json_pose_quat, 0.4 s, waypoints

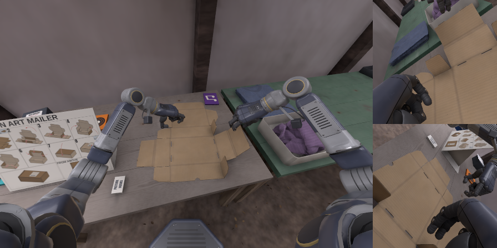R 498 -235 175, 26 3 -96, -17 98 -1, 34, tips 15 22 125, 24 70 125, 6 70 125, -10 41 66, -21 39 60. L 546 64 128, 4 -10 -99, -33 94 -11, 29, tips 16 -17 107, 16 -77 108, 6 -43 74, -10 -40 66, -21 -39 60. Base. Head 0 48. Camera 113 -1 623, 67 0 -75, 0 -100 0
{"right": {"position": [0.498, -0.235, 0.175], "rotation": [0.133, -0.087, 0.987, 0.006], "gripper": 0.034, "thumb": [0.015, 0.022, 0.125], "index": [0.024, 0.070, 0.125], "middle": [0.006, 0.070, 0.125], "ring": [-0.010, 0.041, 0.066], "little": [-0.021, 0.039, 0.060]}, "left": {"position": [0.546, 0.064, 0.128], "rotation": [0.009, -0.169, 0.984, -0.053], "gripper": 0.029, "thumb": [0.016, -0.017, 0.107], "index": [0.016, -0.077, 0.108], "middle": [0.006, -0.043, 0.074], "ring": [-0.010, -0.040, 0.066], "little": [-0.021, -0.039, 0.060]}, "base": [0.000, 0.000, 0.000], "head": [0.000, 0.838]}

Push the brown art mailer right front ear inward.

{"right": {"position": [0.421, -0.197, 0.163], "rotation": [0.183, -0.056, 0.982, 0.009], "gripper": 0.027, "thumb": [0.015, 0.025, 0.124], "index": [0.023, 0.070, 0.125], "ring": [-0.010, 0.040, 0.066], "little": [-0.021, 0.039, 0.059]}, "left": {"rotation": [0.009, -0.169, 0.984, -0.052], "index": [0.016, -0.077, 0.107], "middle": [0.006, -0.043, 0.075]}, "head": [-0.002, 0.838]}
